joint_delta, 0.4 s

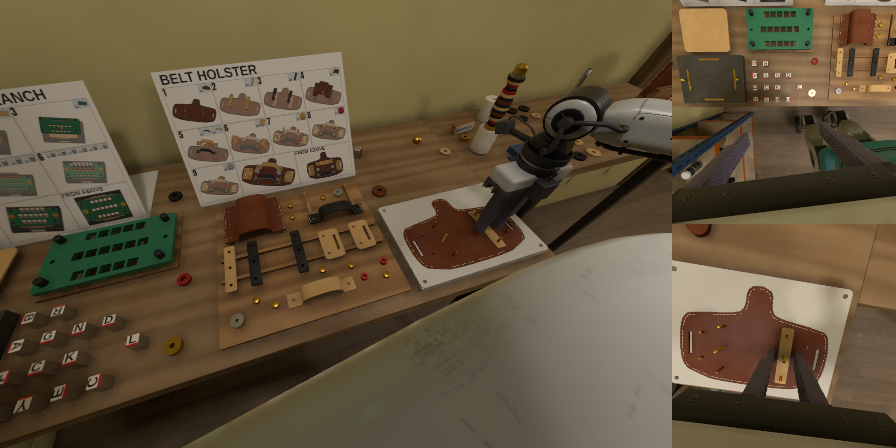R joints 72 101 -84 116 -92 78 23, 303 -492 31, 0 0 -100, -13 -99 0, 36. L joints 142 68 -100 117 127 -114 56, 300 309 314, 0 0 -100, 0 -100 0, 128. Torso joints 369. Base. Head -25 52. Camera 138 -32 473, 56 -26 -79, -43 -90 0

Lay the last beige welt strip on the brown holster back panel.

R527485570532533590545500 L499500500499499500499500 B500500500 E501500
